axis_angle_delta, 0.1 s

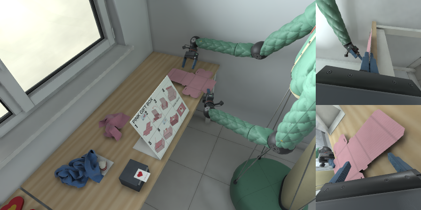R 849 -354 814, -2 71 -71, 88 -32 -34, 110. L 618 -219 750, 42 -91 5, 14 0 -99, 1. Base. Camera 241 924 1802, 43 -57 -70, -85 -52 -10

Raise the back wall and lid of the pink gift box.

right position: 0.0 1.0 -1.6; rotation: -0.89 -0.09 -0.44 0.1
left position: 0.1 0.0 -0.2; rotation: 0.04 -1.00 0.08 6.5; gripper: 0.0
base: 0.0 0.0 0.0
